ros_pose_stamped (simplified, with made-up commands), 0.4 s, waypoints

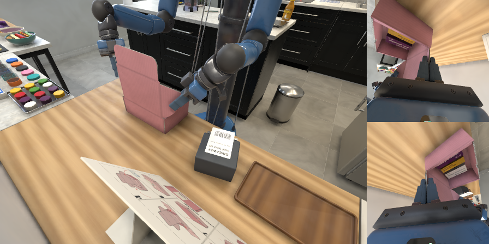R 577 -142 962, 24 41 -88, -87 49 -1, 6. L 573 144 944, 36 -57 -74, 85 52 1, 6. Base. Camera 926 447 1293, -59 -44 -68, -61 79 2
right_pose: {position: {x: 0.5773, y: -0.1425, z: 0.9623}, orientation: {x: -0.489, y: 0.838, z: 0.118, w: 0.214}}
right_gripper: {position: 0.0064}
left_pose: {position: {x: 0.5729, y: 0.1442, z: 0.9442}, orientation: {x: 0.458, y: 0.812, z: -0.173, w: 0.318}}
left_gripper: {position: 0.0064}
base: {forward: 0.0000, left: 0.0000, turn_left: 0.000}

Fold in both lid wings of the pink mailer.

right_pose: {position: {x: 0.5633, y: -0.1318, z: 0.9614}, orientation: {x: -0.354, y: 0.900, z: 0.082, w: 0.241}}
right_gripper: {position: 0.0000}
left_pose: {position: {x: 0.5598, y: 0.1327, z: 0.9433}, orientation: {x: 0.330, y: 0.869, z: -0.119, w: 0.350}}
left_gripper: {position: 0.0001}
base: {forward: 0.0000, left: -0.0001, turn_left: 0.000}
